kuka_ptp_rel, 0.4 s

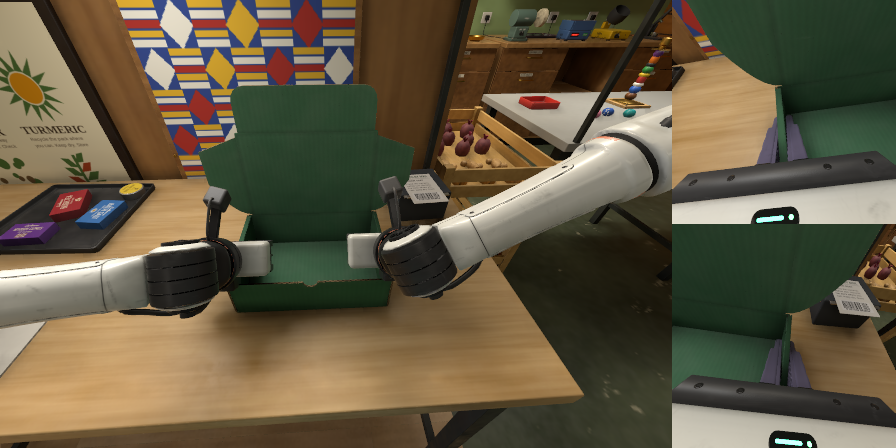R joints 110 36 -124 130 -142 80 -64, 519 -179 807, 76 -13 -63, -17 -99 0, 9. L joints 85 32 -97 117 -150 75 -93, 559 63 801, 77 -13 -63, -17 -99 0, 9. Torso joints 205. Base. Camera 151 -18 1184, 75 -17 -64, -22 -98 0

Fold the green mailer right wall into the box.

R: PTP_REL {A1 -4.50, A2 -2.29, A3 -3.00, A4 0.11, A5 -9.51, A6 4.07, A7 5.86}
R: GRIP(8.6)
L: PTP_REL {A1 0.01, A2 -0.04, A3 0.02, A4 -0.18, A5 0.13, A6 -0.12, A7 -0.10}
L: GRIP(8.6)
